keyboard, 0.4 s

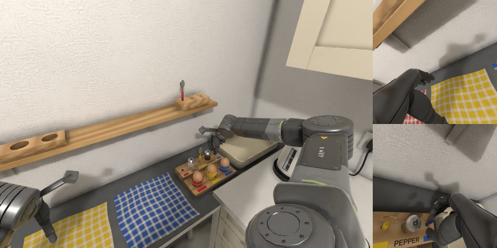R 144 529 667, 0 100 0, -7 0 100, 30, tips 15 24 124, 24 70 126, 7 70 126, -10 40 66, -22 40 59. L -383 463 262, 0 100 0, 75 0 -66, 96, tips 15 12 123, 21 -106 124, 4 -106 125, -13 -107 122, -28 -104 102. Base. Head -49 30. Camera 598, 0 50 87, 100 0 0

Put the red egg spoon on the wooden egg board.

R> r17 s1 little 0 -1 0
